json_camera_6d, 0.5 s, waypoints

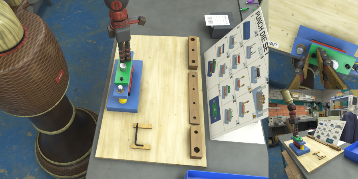R -41 -139 987, 6 55 84, 27 80 -54, 20. Base. Camera 1774, -5 -54 -84
{"arm": {"position": [-0.041, -0.139, 0.987], "rotation": [0.962, -0.255, 0.101, 0.268, 0.797, -0.541], "gripper": 0.020}, "base": [0.000, 0.000, 0.000]}

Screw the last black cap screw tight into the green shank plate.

{"arm": {"position": [-0.042, -0.145, 0.976], "rotation": [0.418, -0.775, 0.474, 0.906, 0.323, -0.273], "gripper": 0.020}, "base": [0.000, 0.000, 0.000]}
